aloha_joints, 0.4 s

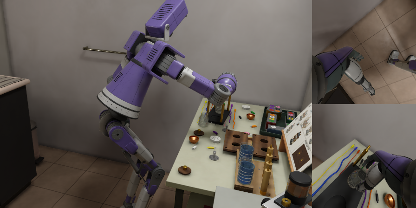R joints 85 32 -64 90 66 -60 -3, 564 -39 855, -1 1 -100, 60 80 0, 65, tips 15 7 125, 23 87 126, 6 87 125, -10 40 65. L joints -4 24 13 63 43 -59 19, 17 366 485, -53 -61 -59, -30 -52 80, 96, tips 15 12 123, 21 -106 124, 4 -106 125, -13 -107 122. Torso joints 407. Base. Camera -553 -1482 1512, 38 85 -37, 92 -39 5
[-0.078, 0.412, 0.234, 1.102, 0.757, -1.029, 0.338, 1.00, 0.015, 0.012, 0.123, 0.021, -0.106, 0.124, 0.004, -0.106, 0.125, -0.013, -0.107, 0.122, 1.491, 0.566, -1.114, 1.578, 1.148, -1.041, -0.060, 0.68, 0.015, 0.007, 0.125, 0.023, 0.087, 0.126, 0.006, 0.087, 0.125, -0.010, 0.040, 0.065, 0.407, 0.000, 0.000, 0.000]

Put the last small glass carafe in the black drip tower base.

[-0.078, 0.412, 0.235, 1.103, 0.757, -1.028, 0.338, 1.00, 0.015, 0.012, 0.123, 0.021, -0.106, 0.124, 0.004, -0.106, 0.125, -0.013, -0.107, 0.122, 1.526, 0.603, -1.097, 1.644, 1.206, -1.092, -0.077, 0.68, 0.015, 0.007, 0.125, 0.023, 0.087, 0.126, 0.006, 0.087, 0.125, -0.010, 0.040, 0.066, 0.407, 0.000, 0.000, -0.001]
